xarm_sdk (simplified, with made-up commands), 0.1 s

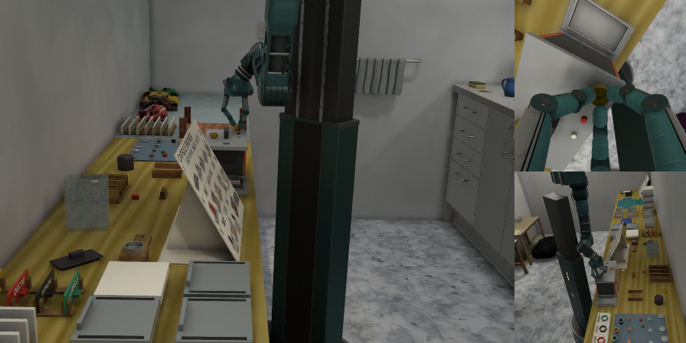R -84 -311 192, 0 0 -100, -68 73 0, 17, tips 0 -16 153, 15 9 153, -15 9 153. Base. Camera 1470 1144 620, -72 -63 -27, -67 75 3
arm.set_servo_cartesian([-83.9, -311.1, 192.4, 180.0, -0.1, -137.0])
arm.set_gripper_position(101)
arm.move_thumb(0.0, -16.0, 152.7)
arm.move_index(15.4, 8.9, 153.5)
arm.move_middle(-15.0, 8.6, 153.2)
base.move(0.0, 0.0, 0.0)

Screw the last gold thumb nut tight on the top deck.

arm.set_servo_cartesian([-83.5, -311.8, 186.7, 179.7, 0.0, -143.2])
arm.set_gripper_position(85)
arm.move_thumb(0.0, -16.1, 152.8)
arm.move_index(13.7, 8.1, 152.8)
arm.move_middle(-13.2, 7.8, 152.3)
base.move(-0.2, 0.0, 0.0)
